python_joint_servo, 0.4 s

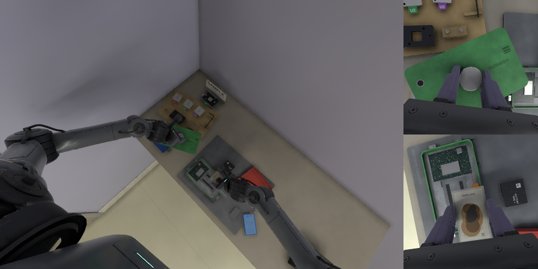R joints 33 20 -83 77 -35 -28 -142, 353 33 73, 8 41 -91, 98 -20 0, 54. L joints 1 51 -37 97 -29 -36 -118, 409 304 123, 39 -12 -91, -30 -95 -1, 37. Torso joints 756. Base. Camera 206 32 983, 30 21 -93, 57 -82 0
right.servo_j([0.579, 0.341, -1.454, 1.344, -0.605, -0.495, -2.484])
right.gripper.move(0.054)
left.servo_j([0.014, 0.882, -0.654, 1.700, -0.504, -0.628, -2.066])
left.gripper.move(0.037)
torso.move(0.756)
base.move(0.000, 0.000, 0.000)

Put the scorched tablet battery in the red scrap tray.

right.servo_j([0.616, 0.467, -1.416, 1.319, -0.619, -0.370, -2.492])
right.gripper.move(0.042)
left.servo_j([0.014, 0.881, -0.654, 1.700, -0.504, -0.629, -2.066])
left.gripper.move(0.027)
